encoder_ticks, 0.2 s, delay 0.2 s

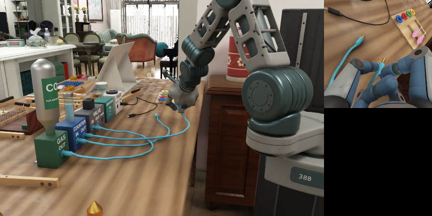R joints 39 87 22 125 15 -10 112, -167 -448 57, -60 -38 -70, -50 87 -5, 8, tips 0 -10 157, 21 0 125, 0 17 160, 24 0 98. Torso joints 519. Base. Camera 850 -118 380, -89 -35 -29, -37 93 0
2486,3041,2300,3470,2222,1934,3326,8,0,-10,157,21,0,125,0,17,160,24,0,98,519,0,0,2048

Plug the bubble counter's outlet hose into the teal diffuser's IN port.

2513,3072,2264,3485,2060,1941,3093,0,0,-1,152,21,0,125,0,2,154,24,0,98,519,0,0,2048
